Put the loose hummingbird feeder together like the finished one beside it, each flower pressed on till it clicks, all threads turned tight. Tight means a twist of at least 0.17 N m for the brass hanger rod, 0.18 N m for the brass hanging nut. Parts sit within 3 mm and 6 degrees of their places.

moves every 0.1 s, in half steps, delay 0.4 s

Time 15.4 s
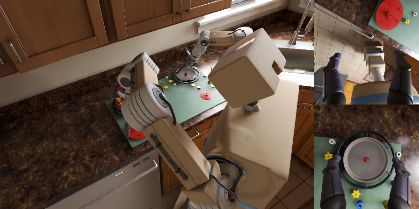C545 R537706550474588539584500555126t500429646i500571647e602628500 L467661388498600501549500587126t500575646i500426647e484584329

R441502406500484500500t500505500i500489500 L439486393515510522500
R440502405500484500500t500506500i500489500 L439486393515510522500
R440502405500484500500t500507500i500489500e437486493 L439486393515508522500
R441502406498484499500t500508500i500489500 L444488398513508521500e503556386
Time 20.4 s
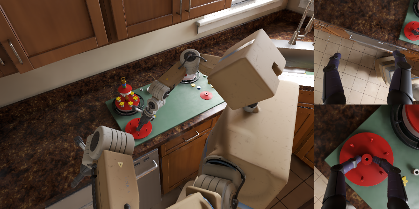C545 R461718433455588512528501596026t500479646i500521647e530633456 L436654336463588530563500578126t500575646i500426647e481597266

Rt500516494i500477491
Rt500515494
hold
hold
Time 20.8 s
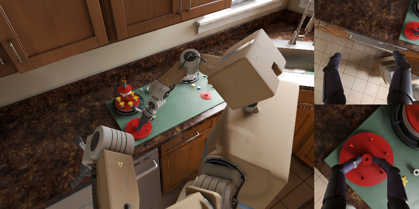C545 R461718433455588512528501596022t500481646i500520646e530633456 L436654336463588530563500578126t500575646i500426647e481597266

R512476511500504500500
R522456529500508500500
R544454560502518501500 L506496501
R563468587500526500500t500513495i500480492
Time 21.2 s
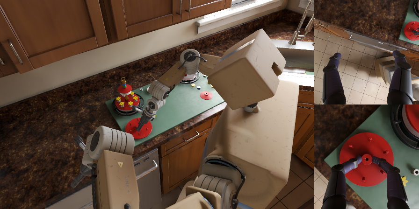C545 R461718433455588512528501596021t500481646i500519646e530633456 L436654336463588530563500578126t500575646i500426647e481597266

R573476602500530500500t500515495i500478491
R574480603501530498500e547478559
R574480603501532498500
R574480603501532498500t500515494
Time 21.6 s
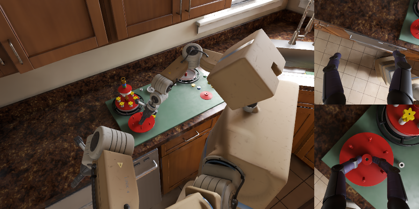C545 R467712441456588517536500593021t500481646i500519646e533628461 L436654336463588530563500578126t500575646i500426647e481597266

R573480602500530500500
R575480606500532500500
R575480606500532500500
R574482603501532498500e562478536
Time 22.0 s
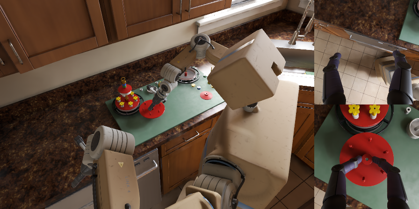C545 R481708462461588526555500584021t500482646i500519646e543624475 L436654336463588530563500578126t500575646i500426647e481597266

R574480603501530498500e564474530
R571480601501530498500e565482528
R573480602501530498500e567496527
R573480605502532501500e565500524
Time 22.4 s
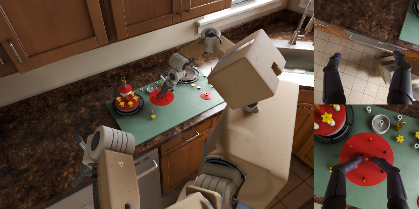C545 R498704487468588534574500568021t500482646i500519646e561621489 L436654337463588530563500578126t500575646i500426647e481597266

R573480602502532501500
R573480602500530500500
R574480600501530498500
R566482594503528499500
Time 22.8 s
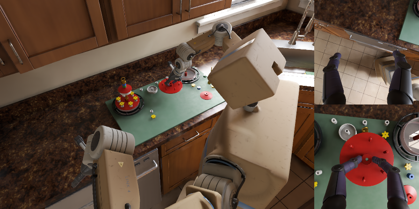C545 R512701508476588540586500551021t500482646i500519646e575619495 L436654337463588530563500578126t500575646i500426647e481597266

R551494571503522499500
R534506545500516500500 L501498498
R517506522
hold
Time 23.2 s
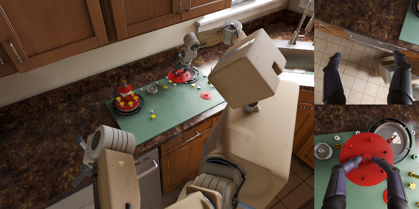C545 R526698529485588544595500531021t500482646i500519646e587620498 L436654337463588530563500578126t500575646i500426647e481597266

R502496497503500499500
hold
hold
hold
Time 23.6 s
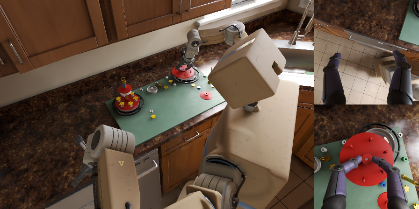C545 R531699536489589545597500525021t500482646i500519646e589621499 L436654337463588530563500578126t500575646i500426647e481597266

hold
R499496497
R498496496
hold
R500496496
hold
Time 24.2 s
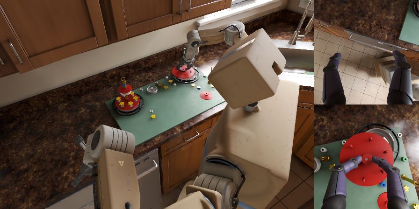C545 R531699535489588546597499524021t500482646i500519646e589621499 L436654337463588530563500578126t500575646i500426647e481597266

hold
R511498518499502502500
R520498537499504502500
R528500551499506502500
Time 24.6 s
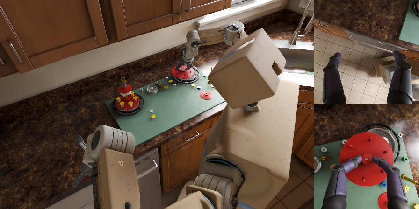C545 R530699535489588546597499525021t500482646i500519646e588621499 L436654337463588530563500578126t500575646i500426647e481597266

R530500552500508500500
R526500547502508501500
R520500537
R512504519
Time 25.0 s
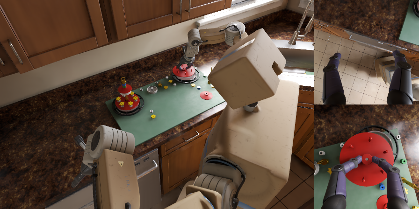C545 R532699540489588545597500523021t500482646i500519646e590622499 L436654337463588530563500578126t500575646i500426647e481597266

R507506504
R504510498
R500510496
hold
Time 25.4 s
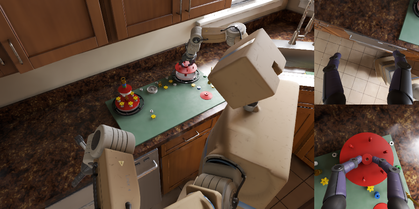C545 R537700549491588546598501519021t500482646i500519646e592623499 L436654337463588530563500578126t500575646i500426647e481597266

R501498498
hold
hold
R502504497500502500500
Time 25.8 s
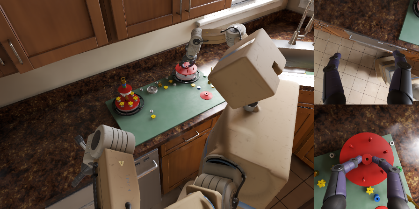C545 R537703550491588546598501519021t500482646i500519646e592625500 L436654337463588530563500578126t500575646i500426647e481597266

R502514497
R501518498
R501518498
R502522497
R502526497
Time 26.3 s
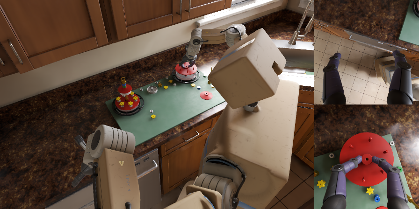C545 R537704550491588546598501518021t500482646i500519646e591626500 L436654337463588530563500578126t500575646i500426647e481597266

R502518497
hold
hold
hold
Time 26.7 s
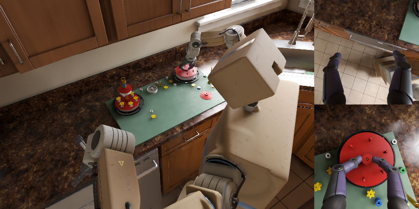C545 R537708550491588546598500518021t500482646i500519646e591627500 L436654337463588530563500578126t500575646i500426647e481597266

Rt500511496i500482494
Rt500504499i500494498
Rt500499500i500501500
Rt500497500i500503500
Rt500495500i500505500
Rt500492500i500506500
Ri500507500
hold
